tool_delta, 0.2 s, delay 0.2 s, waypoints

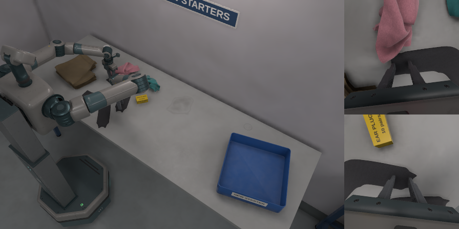R -348 1544 1321, 0 100 0, -12 0 -99, 45. L -449 1544 1606, 0 100 0, 74 0 -67, 44. Base. Camera 1565, 2 78 63, 100 -2 0

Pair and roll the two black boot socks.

R500500506500500499500 L500500506 B500499500
